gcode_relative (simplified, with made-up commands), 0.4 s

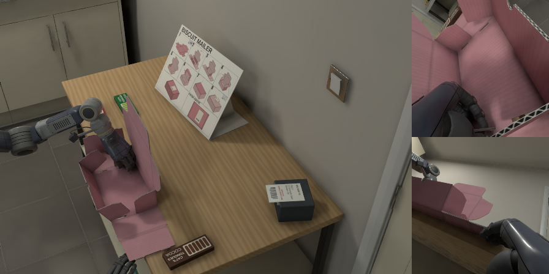R 476 -259 754, 77 58 -26, 21 16 97, 90, tips 15 -6 124, 21 99 125, 4 99 125, -13 100 121, -28 100 105. L 598 115 835, 19 18 -97, -23 96 13, 13, tips 14 -27 126, 20 -39 112, 3 -70 123, -12 -73 122, -27 -74 109. Base. Camera 299 -1198 2092, 33 68 -65, 90 -44 0

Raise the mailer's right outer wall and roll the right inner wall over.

T1 G91 G1 X4.8 Y-7.2 Z46.2 A-1.5 B4.3 C4.6 S89.8
T2 G91 G1 X0.0 Y0.0 Z0.0 A0.0 B0.0 C0.0 S0.0
